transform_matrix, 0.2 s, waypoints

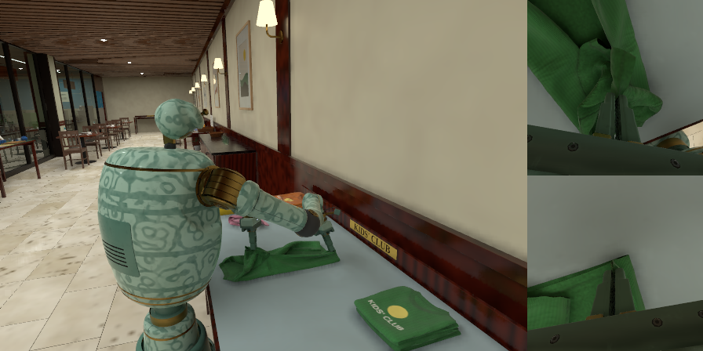R 580 -341 49, 5 -40 -91, -61 -74 29, 3. L 333 -120 101, -10 -14 -98, -93 -33 14, 4. Base. Camera -545 -838 659, 78 58 -23, 59 -80 -3
right matrix: 0.793 -0.607 0.048 0.580 -0.540 -0.738 -0.404 -0.341 0.281 0.294 -0.913 0.049; gripper: 0.003
left matrix: 0.348 -0.932 -0.097 0.333 -0.932 -0.333 -0.144 -0.120 0.102 0.141 -0.985 0.101; gripper: 0.004
base: 0.000 0.000 0.000

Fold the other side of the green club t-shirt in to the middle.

right matrix: 0.796 -0.604 0.040 0.581 -0.538 -0.736 -0.412 -0.338 0.278 0.306 -0.910 0.047; gripper: 0.006
left matrix: 0.359 -0.925 -0.123 0.336 -0.925 -0.336 -0.179 -0.115 0.124 0.178 -0.976 0.092; gripper: 0.006
